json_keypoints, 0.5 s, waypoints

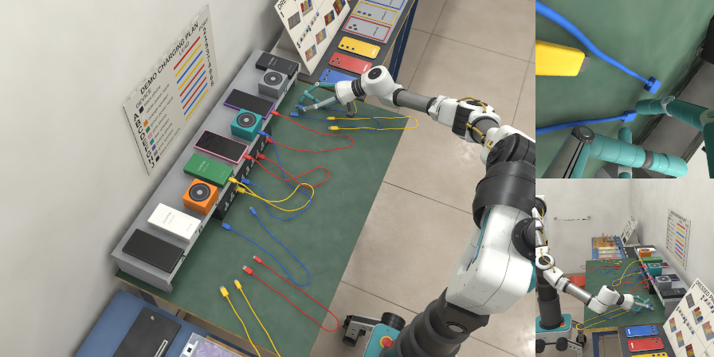R 660 -576 5, 80 27 -54, 51 17 84, 49, tips 0 53 154, 17 10 199, -17 10 199. Base. Camera 223 572 1385, 25 -49 -83, -90 -44 -1
{"arm": {"points": [564.1, -608.1, 70.5, 641.8, -581.6, -23.7, 677.3, -569.6, 34.4], "thumb": [0.0, 53.5, 154.0], "index": [17.2, 9.9, 199.2], "middle": [-17.0, 9.9, 199.4]}, "base": [0.0, 0.0, 0.000]}

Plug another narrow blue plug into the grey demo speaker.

{"arm": {"points": [563.7, -607.8, 69.0, 641.4, -582.1, -25.3, 677.1, -570.2, 32.6], "index": [18.0, 10.1, 198.6], "middle": [-16.9, 9.9, 199.4]}, "base": [0.1, 0.6, 0.000]}
